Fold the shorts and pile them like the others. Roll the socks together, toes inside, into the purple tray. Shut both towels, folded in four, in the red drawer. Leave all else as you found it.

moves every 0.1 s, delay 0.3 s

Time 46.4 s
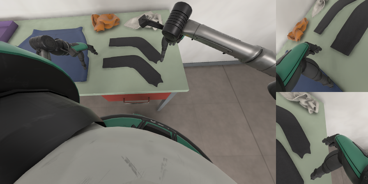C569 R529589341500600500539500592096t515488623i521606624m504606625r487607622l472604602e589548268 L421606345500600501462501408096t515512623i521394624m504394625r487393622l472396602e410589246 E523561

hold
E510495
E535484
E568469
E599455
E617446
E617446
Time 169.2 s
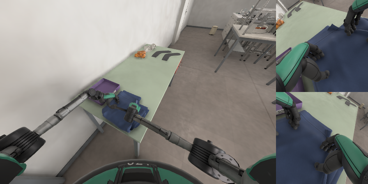C547 R485649340482598509530496595046t515516624i521578626m504578625r487579622l473580610e559599264 L452649358517598489435503424046t515484624i521422625m504422625r488421622l472419609e404583268 E500546

R500503500 Lt499501500
hold
Lm499500500
hold
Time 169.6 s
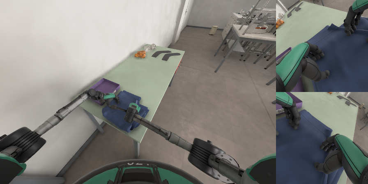C547 R485650340482598509530496595046t515516624i521578626m504578625r487579622l473580610e559599264 L452649358517598489435503424046t515484624i521422625m504422625r488421622l472420609e404583268 E500546

R500500500
R500502500
R500503500
R500503500 Lm500500501
Rt500499500 Lt499501501
hold
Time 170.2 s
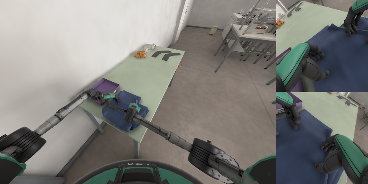C547 R485650340482598509530496595046t515516624i521578626m504578625r487579622l473580610e559599264 L452649358517598489435503424046t515484624i521422625m504422625r488421622l472419609e404583268 E500546

hold
R500500502t499499501 L501502501
R501500503m499499501 L502502503
R503501506 L503502505m501499500
R504501507 L504502506t500501499
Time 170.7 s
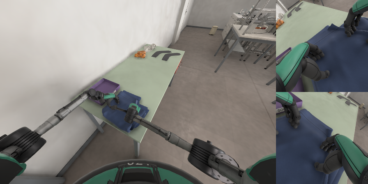C547 R485651340482598510530496595046t515517624i521578626m504578625r487579622l473580610e559599264 L452649358517598489435503424046t515484625i521422625m504423626r488421622l472420609e404583269 E500546

R505501508m500501500 L504502507t500500499
R504501508 L504502507m500498500
R504501506m500502500 L504501506t499497500m499497500
R502501504t500501499m500502500 L503501505t499497500
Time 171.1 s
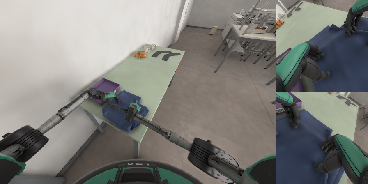C547 R486651342482598509530496595047t515515625i521578626m504576626r487579622l473580610e559599265 L453649360517598489435503424048t515486625i521422625m504424625r488421622l472420609e406583270 E500546

R501501503t500502499 Lr499500500
Rm500502500 Lt500497500
R500500501
Rt500502500
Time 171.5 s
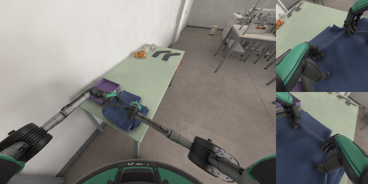C547 R488651344482598509530497595048t515514625i521578626m504577625r487579622l473580610e559598266 L455650362517598489435503424048t515486624i521422625m504422625r488421622l472420609e408583272 E500546

Rt499502500 Lt500497499
Rt499503500
Rm501501501
Rt500502500 Lt499498500
hold
R501501501m500501500 L501502501m500499500
R500503501 L501503501
R500504501 L501503500
Rm500501500 L501503500r501500500
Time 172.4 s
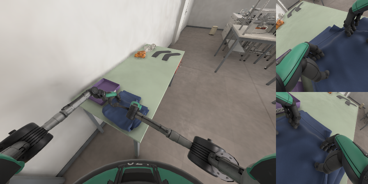C547 R488651344482598509530496595047t515516624i521578626m504578626r487579622l473580610e559598266 L455650362517598489435503424046t515483624i521422625m504422625r487422622l472420609e408583272 E500546

Lt500499501
Lm500499501
hold
Rt500501500m499501500 L500504500
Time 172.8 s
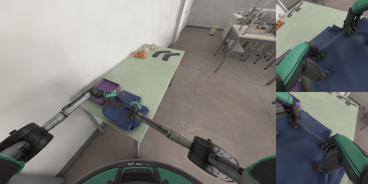C547 R488651344482598510530496595047t515516624i521578626m504578625r487578622l473580610e559598266 L455650363517598490435504424046t515484624i521423625m504422625r488422622l472420609e408584273 E500546

L500506500m500498501
L501506500t500499499
Rr500499500 Lt499499499r499500500
hold
Rm500500501
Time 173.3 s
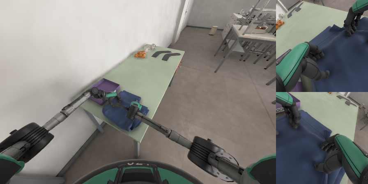C547 R488651344482598510530496595047t515516624i521578626m504578625r487578622l473580610e559598266 L455650363517598490435504424046t515484625i521423625m504423625r488422622l472420609e409584273 E500546

Lm500497501
Lr500499500
R501503502 L501506501i500499500
R501503503 L501506502
R502503505m501501500r501500500 L502505503m499496502
R503503506 L503505505t499497500
R504503508r500501500 L504505507
R505503508 L505506507t499496500m499495502
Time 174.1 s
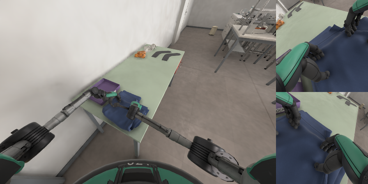C547 R488651345481598510530496595047t515515624i521578626m504577625r487578621l473580610e559598266 L455650363517598490435504424047t515485624i521422625m504424625r487422622l472420609e409584274 E500546

R505502508 L505505506t499495500
R504502507t499504500m499502501 L504505505m500494501r500498500
R503503506r500501501 L503505505
R502503505 L503505504t499495500m500494501
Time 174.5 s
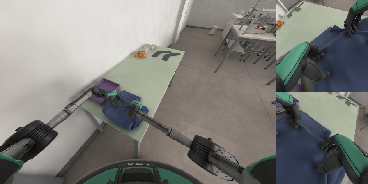C547 R489651347481598509530496595048t516514624i521577626m505577625r488578621l473580610e559598267 L456650366517598490435504424048t515486624i521422625m504424625r487422621l472419609e411583275 E500546

R502503504m500502500 L503505503t499494500r500499500
Rt499505499m500503500
Rr499501500
hold
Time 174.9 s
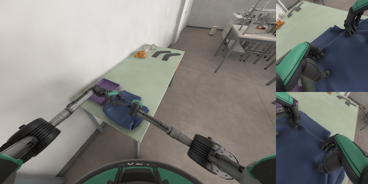C547 R490651348481598510530496595048t515514625i521577626m504577626r488578622l473580610e559597268 L457650367517598490435503424047t515485625i521422625m504422626r487421621l472419609e413583277 E500546

Rt499504500r499501499
Rm500501500
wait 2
R500502500m500500501r501500500 L501505499
R499502498 L500505497t500496499m500495500
R498503495t499503500 L498505494r500500501
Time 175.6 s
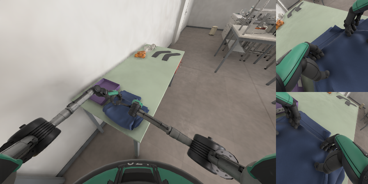C547 R490651349481598510530496595047t515516624i521578626m504579625r487579621l473580610e559597268 L457650367517598490435503424047t515484625i521422625m504422626r488421621l472420609e413583277 E500546

R496502493r500499500 L497504492i500501500
R495502491t499500500m500499500 L496504490
R494502489t499498500m500498500 L495503488t500501500m500500501r500502500
R494501488t499497500m500497499 L495503487t501503501m500502501r500503499
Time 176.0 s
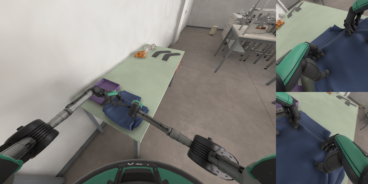C547 R489651347482598510530496595044t515519624i521578626m504580626r488579621l473580610e559598267 L456650365517598490435503424045t514481624i521421625m504419625r487420622l472420609e412583276 E500546

R493501488t499496500 L494502488t501505501m500503500
R493500490t499495500e500500499 L494502489t501506501m500505500r500502499
R495499492t500495500m500498499 L494501490t501506501m500506500
R497499494t500495500 L496501492i500501500m500507500
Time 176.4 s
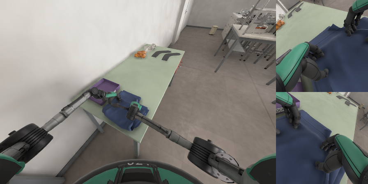C547 R487651343482598510530496595043t514520624i521578626m504579626r488578621l473580610e559599265 L454650362517598490435504424045t514479624i521422625m504416626r488421622l472420609e408584272 E500546

R497500495 L497501494t500505500m500506499r500499501
Rt501497500m500499500 Lm501506499
hold
R499500499t501499501m500500501
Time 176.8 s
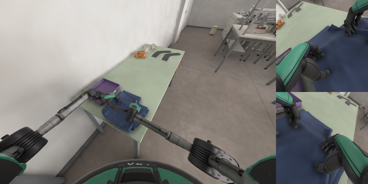C547 R486651340482598510530496595046t514516624i521578626m504577625r488578621l473580610e559599264 L453650359517598490435504424047t515483625i521423625m504420626r488423621l472420609e405584269 E500546

Li500499500m500501499
hold
Rt501500500
R500499500t501497500i500503500m499503500r500503500l500503500 Lt499506501i500497500m500497500r500497500l500497500
R500493500t501490500i500508500m499510500r500508500l500508500 L500495499t499513500i500492500m499490500r500490499l500492500
R500487500t500487500i500510500m500514500r500510500 L499488499t499517500i500490500m499486500r500487499l501494500e492494500
R499480499t500491500m500509500 L499480498t500516499i500493500m500487500r500491500
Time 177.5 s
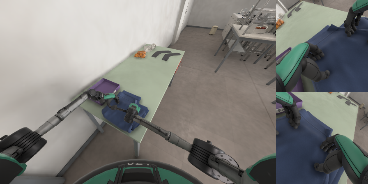C547 R485651340482598509530496595048t515515625i521578626m504577625r488578621l473580610e559599264 L452650358517598490435503424046t515484624i521422625m504424625r488422622l472419609e405584268 E500546

R499475498t500498500m501502500l500502499 L498476498t500511499m500496501r500498500
R498477496501500499500t500502500 L498478496501500499500t500499500m500501501
R498482494503501498500 L497482494503499498500t500494500m500503500r500502500
R496488487506503496500 L494487489506497496500t500493501
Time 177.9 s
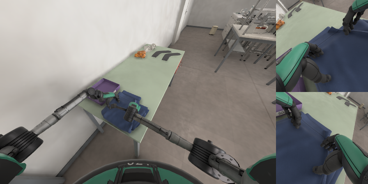C547 R485646339482598510530496595070t515503625i521587626m503590625r488588621l473588609e559599264 L452645357517598489435503424072t515499624i521413625m504410625r487410621l473412609e402582268 E500546

R493491481508504495500 L490490484509496495500t500496500
R490492474510505494500e493504492 L486493477510495494500
R490493470510505494500e491504491 L483494473510495494500t500499500
R489495467510505494500l499504499e489505489 L482495471510496494500
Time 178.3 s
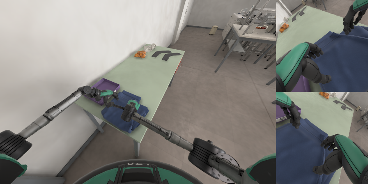C547 R484638337485598514531491595068t515505625i521588626m504589626r488589621l473587610e559599264 L451637355520598494436508423070t515497624i521412625m504412625r488411621l473412609e396580263 E500546

R488497467509505494500e486505489 L483496470510496494500
R488499469509504494500 L484498471510496494500
R487500472510504494500 L485500473510496494500
R487503474510503494500 L486504475510497494500
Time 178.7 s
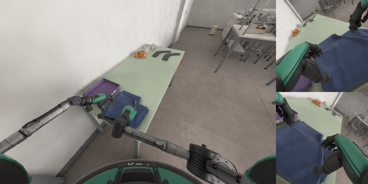C547 R481635327493596527536477590068t515505625i521588626m504589626r488589621l473587610e555601260 L446635347526596509442523422068t515495624i521412625m504412625r488411621l473413609e386576247 E500546

R487507476510501495500 L487508476510499494500
R488511477510500495500 L487512477510500494500
R488515478510500494500 L487515478510500495500
R490517480509500495500 L488517480509500495500
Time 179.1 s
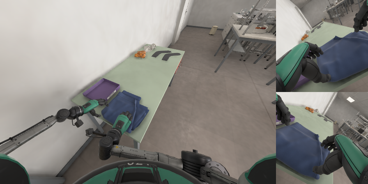C547 R475634314504590543538459583068t515505625i521588626m504589626r488589621l472590609e548603256 L439634334534590526449541424068t515495624i521412625m504412625r488411621l473413609e381572231 E500546

R491516484508500496500 L490518483508500495500
R493513488506500497500e487500487 L493515487506500496500
R495510491504500497500e490501487 L495511491504499498500
R498506495e495501491 L497506495502500499500
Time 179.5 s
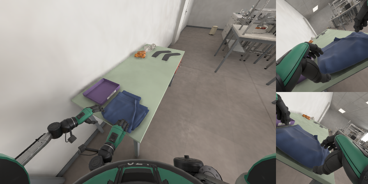C547 R471640305511582555535445576068t515505625i521588626m504589626r488589621l472590609e541603251 L434639326541583538453555431068t515495625i521412625m504412625r488411621l473413609e393585215 E500546

R499502498
hold
hold
R502503501500500499500 L502503501501499500500
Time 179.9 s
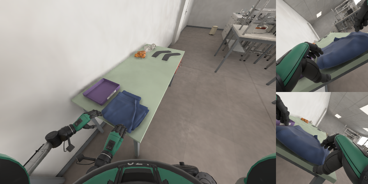C547 R469644301514578561532438572068t515505625i521588626m504589626r488589621l472590609e537603247 L431644322544578544456561435068t515495625i521412625m504412625r488411621l473413609e401590210 E500546

R503506502501500498500 L503506502503499501500
R505509503501500496500 L504509503504500501500
R507510504502500495500 L505510505505500501500
R508511505502501494500 L507511507506499501500
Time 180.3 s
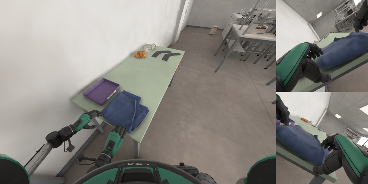C547 R469644301515578561532438572068t515505625i521588626m504589626r488589621l472590609e537603246 L432644322544578544456562435068t515495625i521412625m504412625r488411621l473413609e402590210 E500546

R508511506502501494500 L507511507506499502500e514510506
R507509508502501494500 L507510508506500502500e512509508
R506508509502500494500 L506509508506500502500e513509508
R506507509501500495500 L506507510505499501500e512508509
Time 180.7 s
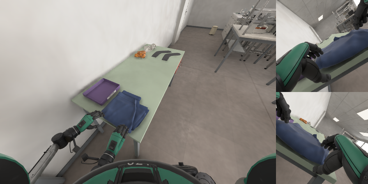C547 R472649303521575563527434570068t515505625i521588626m504589626r488589621l472590609e536603246 L434649325542575551455566440068t515495624i521412625m504412625r488411621l473413609e408595212 E500546

R507506510501500497500 L507505510504499501500
R507504512 L507504512
R507504513 L507504512
R507502513 L507502513
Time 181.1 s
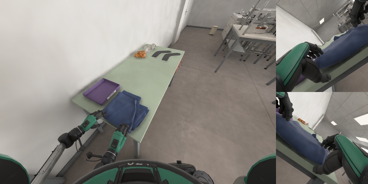C547 R475652307527572564522430568068t515505625i521588626m504589626r488589621l472590609e534602248 L436652329540572557454570445068t515495625i521412625m504412625r488411621l473413609e413599215 E500546

R507501513 L508501513
R507500513 L507500513
R507500512 L507500513
R507500512 L508502514t499496500
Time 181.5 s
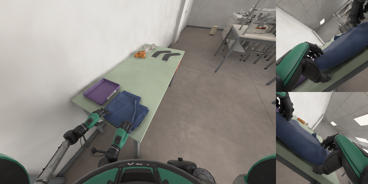C547 R478654312528571565522430568068t515505625i521588626m504589626r488589621l472590609e536602250 L439654334540571558454570446068t515495625i521412625m504412625r488411621l473413609e416601220 E500546

R506500512 L509503515t498492500
R505501511 L509504515t498489501
R504501510 L509505515t496486501
Lt495482501
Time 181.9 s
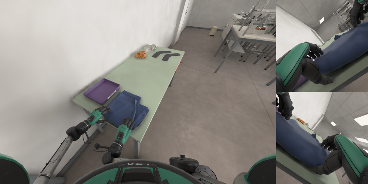C547 R481654318528571565522430568068t515505625i521588626m504589626r488589621l472590609e538602254 L441653338539573557453568444076t517503624i521412625m504412625r488411621l473413609e415601225 E500546

Lt495477500
L507508511t494474500
Rt499501500 Lt494472499
Rt499501499 Lt494470499
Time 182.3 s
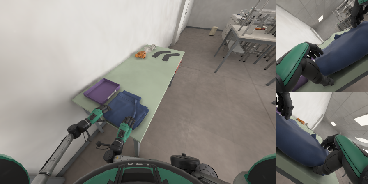C547 R482653320528571565522430568068t515505625i521588626m504589626r488589621l472590609e539602255 L442652340537575555453566442081t518508623i521412625m504412625r488411621l473413609e414600226 E500546

L501501505500500500500t494473499i500496500m500496500r500496500l499493498
Lt494472499
Lt495475498
hold
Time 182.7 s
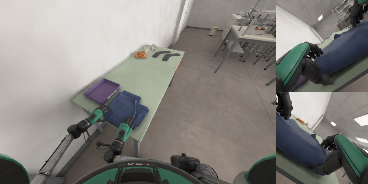C547 R482653320528571565522430567068t515506624i521588626m504589626r488589621l472590609e540602255 L442653339536576554452565441078t517505624i521412626m504412625r488411621l473412609e414600226 E500546

Lt493475498i500499500m500499500r500499500
L503498507t493475498
L503498507t493475498
L503498506
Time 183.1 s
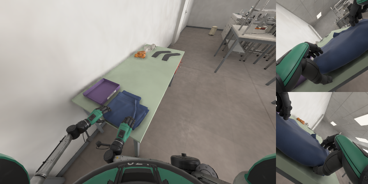C547 R482653320528571565522430568068t515506624i521588626m504589626r488589621l472590609e540602254 L441653338535578552452563439078t516501624i521408626m504408625r487408621l472406607e412599224 E500546

L503497506
Rt500500501 L502497505
L502497505t493476499
L502497504
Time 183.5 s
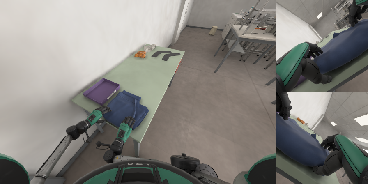C547 R482654320528571565522430568068t515506624i521588626m504589626r488589621l472590609e539602254 L441653337536577553452564439077t516499624i521408626m504407625r487407621l472406607e412599223 E500546

L502497504
L501497504
Lt502507501
Lt504515501
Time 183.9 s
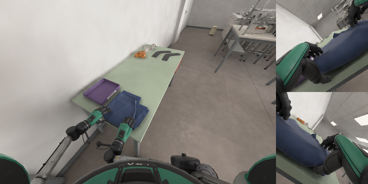C547 R482654320528571565522430568068t515505625i521588626m504589626r488589621l472590609e539602253 L441654336536576553453564440076t514498624i521408626m504407625r487407621l472406607e413600222 E500546

Lt505517501
Lt504512500
hold
hold
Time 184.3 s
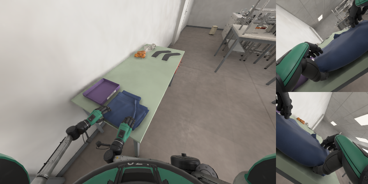C547 R482654319528571565522430568068t515505625i521588626m504589626r488589621l472590609e539602253 L441653337537575555452566442067t512489625i521408626m504407625r487407621l472406607e414600222 E500546

R501500501t500501500 L502500502
Rt500501500 L504500504501501499500
R501499501t500501499 L505499506
R501498501 L505498507502501499500
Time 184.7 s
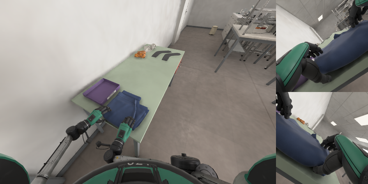C547 R482654319528571565522430568068t515505625i521588626m504589626r488589621l472590609e539602253 L441653337537575555452566442076t515498625i521408626m504407625r487407621l472406607e414600222 E500546

R501497502 L505498507502501499500
R501496501 L503497505502501499500
R501494501 L502495504502501499500
R501491501 L501493503502500499500
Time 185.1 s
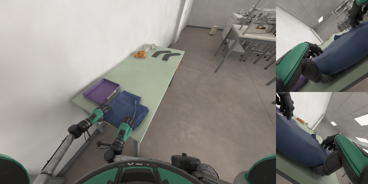C547 R482653320528571565522430568068t515506624i521588626m504589626r488589621l472590609e540602253 L443652339538574555453567443076t515498625i521408626m504407625r487407621l472406607e415601224 E500546

R501490501 L502492502502500499500
R501489501 L502492502502500499500
R501490502501500499500t501501501 L502492503502500499500
R501491503 L502492503502500499500
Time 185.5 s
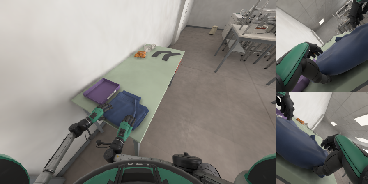C547 R483650320527571565522430568068t515505624i521588626m504589626r488589621l472590609e541602254 L444650341540571557453570446076t515499625i521408626m504407625r487407621l472406607e416601226 E500546

R502493503502500499500 L502492503502500499500
R502494503502500499500t500501500 L501493502502500499500t499499500
R502495502 L501495502
R501496502501500499500t499501500 L501497502
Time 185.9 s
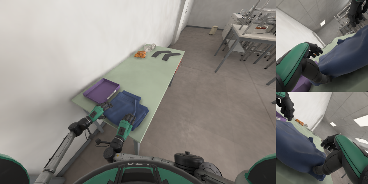C547 R483646321528571565521429567068t516505625i521588626m504589626r488589621l472590609e543602254 L445647342541569559454572448077t515499625i521408626m504407625r487407621l472406607e416602226 E500546

hold
R500500500
hold
hold
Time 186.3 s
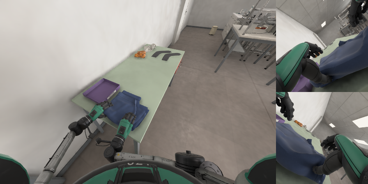C547 R484645322529569567520428566068t515505625i521588626m504589626r488589621l472590609e544602255 L445645343542568560455573449077t515499624i521408626m504407625r487407621l472406607e417602226 E500546

hold
R499502499 L500501500
R499504498499500501500 L499502499t499498500
R497506495498500501500 L498502498499500501500
R497506494498500501500 L498503497498500501500
R496506492498500501500 L497504496498500501500t499499499
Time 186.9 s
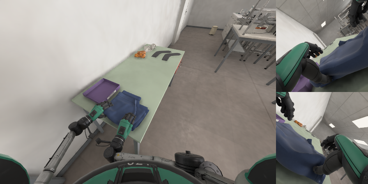C547 R483645322529569567520428566068t515506625i521588626m504589626r488589621l472590609e543602255 L445645343542568560455573449077t515499624i521408626m504407625r487407621l472406607e417602226 E500546

R495505491498500501500 L496504494498500501500
R494504490t500499500 L495503492
R494503489499500501500 L494503490t499501500
R494503489 L494503488499500500500t500501501e494496491
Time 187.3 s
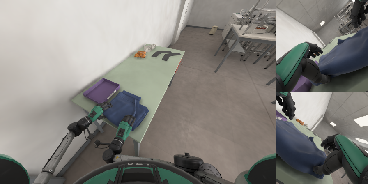C547 R482648319528571564522430568067t515506625i521588626m504589626r488589621l472590609e542603253 L444647341541570559454571447075t515498624i521408626m504407625r487407621l472406607e416601225 E500546

R494502489 L494502488
R494501489499500500500 L494501489499500501500
R494500489 L494500490499500501500t501500500
R495499490499500501500 L495500490
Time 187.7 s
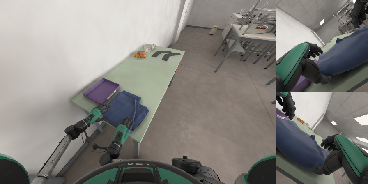C547 R479650314527572564522431569068t515505625i521588626m504589626r488589621l472590609e540603251 L441648337540571558453570446076t514499624i521408626m504407625r487407621l472406607e414600222 E500546

R496499492 L495500491
R496500494 L496500493499500500500
R497500495 L497500496
R498500497499500500500 L499500498
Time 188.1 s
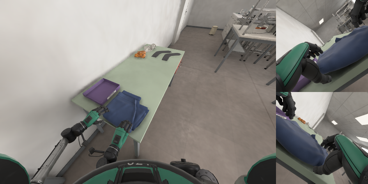C547 R477650310527573563523432570068t515505625i521588626m504589626r488589621l472590609e538603249 L439648333540572557453569445076t515499624i521408626m504407625r487407621l472406607e413599218 E500546

hold
hold
hold
R501499500 L500499500
